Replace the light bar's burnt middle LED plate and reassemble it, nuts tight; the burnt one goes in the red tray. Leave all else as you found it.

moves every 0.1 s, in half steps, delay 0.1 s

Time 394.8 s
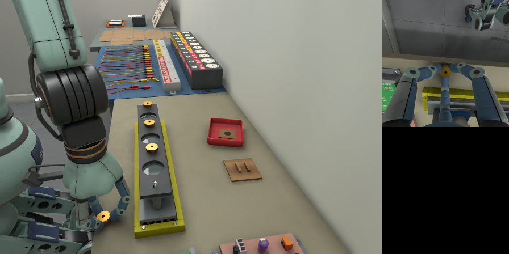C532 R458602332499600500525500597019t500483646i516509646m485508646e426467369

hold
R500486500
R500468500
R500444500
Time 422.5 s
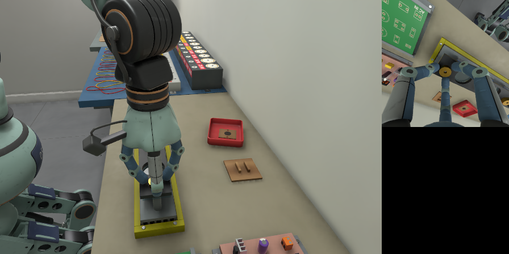C532 R484580333500600500459500591026t500479646i518511647m482511646e427466375

R500500500500484500500t500504500i495497500m504497500
R500500500502546499500t500499500i495497500
R500500500502594499500t500504498i494497497m505497497
R500500500500614500500t500513494i484492490m515491491
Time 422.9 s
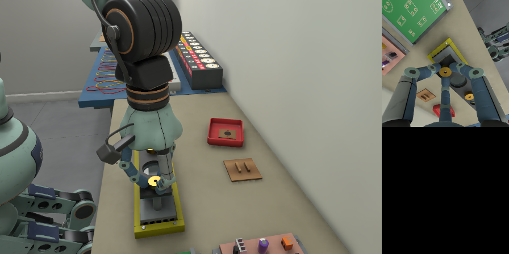C532 R484580333500600501464499593022t500480647i516508648m484510647e427466375

R500500500500618500500t500520490i476487483m523486484
R500500500500618500500t500521489i474486482m525485483
R500498500500618500500i475487483
R500498500502616499500
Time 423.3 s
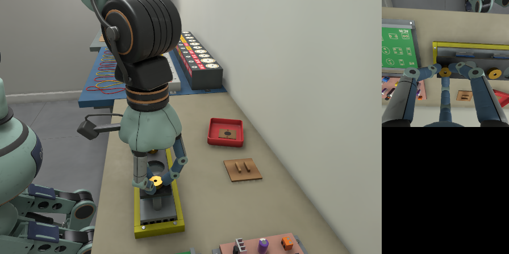C532 R484580333500600500549500587018t500483646i515506646m486510646e427466375

R500498500502618499500i474489483m523484483
R500498500500620500500
R500498500500618500500
R500498500499616498500
